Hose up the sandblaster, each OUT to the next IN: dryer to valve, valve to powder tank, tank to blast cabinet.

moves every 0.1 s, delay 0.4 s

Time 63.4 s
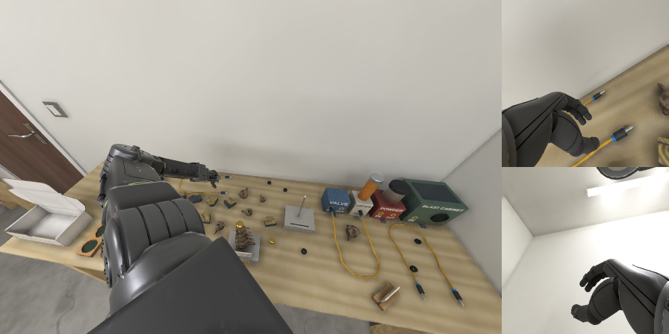C545 R584597209579493560524413458030t513518604i520561605m505560605r491533556l482532550e517599127 L452669394512599499499499400028t513481605i520440605m505440605r492466556l482467550e420574325 E551543

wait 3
L506510497501502500500
L512521495501504501500
L516530494501505501500
L517532495501505500500
L515529496501504500500
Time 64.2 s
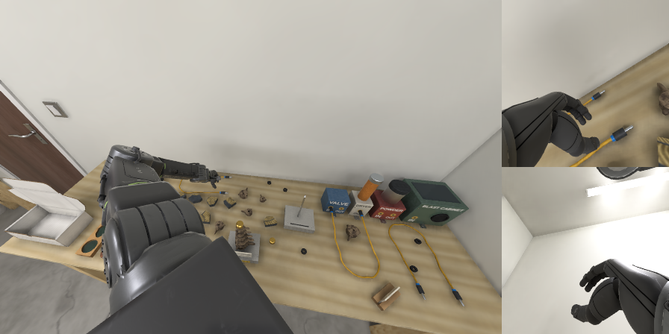C545 R584597209579493560524413458030t513518604i520561605m505560605r491533556l482532550e517599127 L452670394512599499499500400028t513481605i520440605m505440605r492466556l482467550e420574324 E551543

L511524497
L507517498500502500500
L504512498500501500500
hold
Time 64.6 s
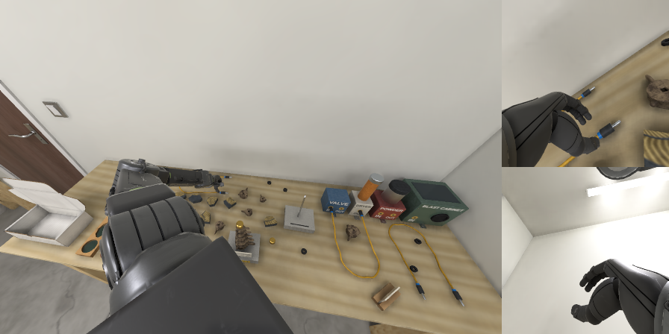C545 R584597209579493560524413458030t513518604i520561605m505560605r491533556l482532550e517599127 L456678393512599500494500400028t513481605i520440605m505440605r492466556l482467550e422583322 E551543

hold
hold
hold
Lt500494500i500505500m500505500
